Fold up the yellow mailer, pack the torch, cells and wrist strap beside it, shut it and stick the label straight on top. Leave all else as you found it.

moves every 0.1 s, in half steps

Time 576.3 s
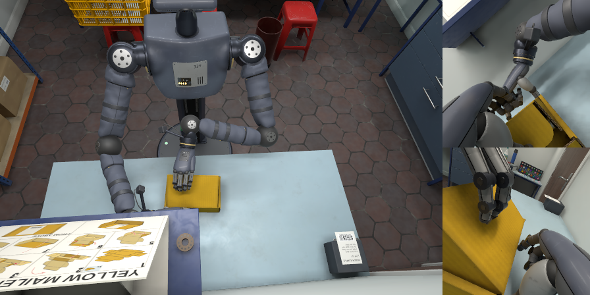C563 R478753307524593528597475499059t515496624i515597626m506543574r490540566l479538559e408721360 L476735333495592461512539591062t516493625i521416625m504416625r487415622l472413609e561719377

L500522496509500500500
L499522498512500498500t499495500
L498518501520500496500
L495514503529500496500t500496500
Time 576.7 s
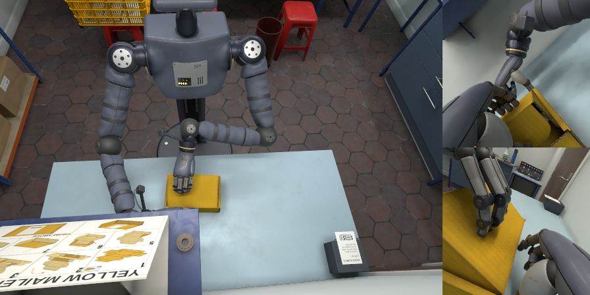C563 R478753307524593528597475499059t515496624i515597626m506543574r490540566l479538559e408721360 L476740333496596471513529595062t515492625i521415625m504415625r487415622l472413609e560720377

L489510506534500496500t500498500r500502500l500502500
L484506504538500495500t500494500i501503500m500503500r500505500l500505500
L484506504540500494500t500493500i501504500e467486481
Rt502501500 L487510505538502495500t500493500m501504500
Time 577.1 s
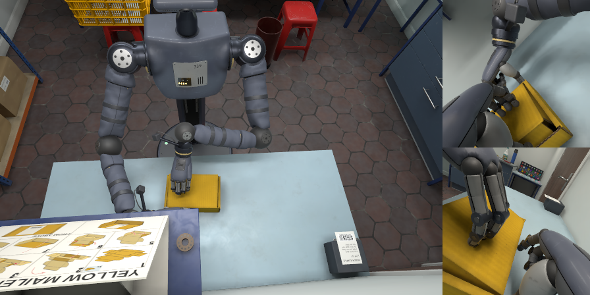C563 R478753307524593528597475499060t515496624i515597626m506543574r490540566l479539559e408720360 L475741335499600493512507599061t515490625i521415625m503414625r487419622l472417609e554718374

L491514505534502496500t500492499i500505500m501505500r500502500l500501500
L495516503529502496500t501491499i500506500l500501500e485486485
L498516501520500499500t500505500i500499500m500499500r500495500l500496500e497482486
L501516502e505488493
